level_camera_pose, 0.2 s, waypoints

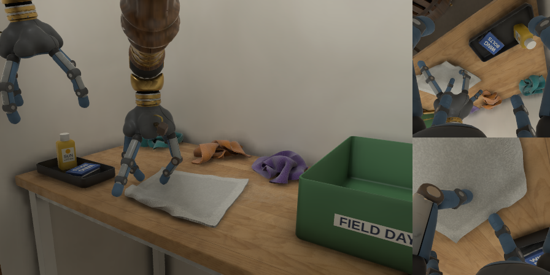R -137 305 815, 0 100 1, -93 0 36, 44, tips 0 -32 179, 146 0 157, 0 32 179, -146 0 158. L -368 113 805, 11 98 17, -93 4 37, 180, tips 0 100 179, 99 0 179, 0 -99 179, -100 0 179. Base. Camera 339, 0 25 97, 100 0 0
R466576454500600501407500536044t500500500i500500500m500500500r500500500 L408528451511598517407504537180t500500500i500500500m500500500r500500500 B500500500

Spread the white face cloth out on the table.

R466578454500600501407500536043i500500501
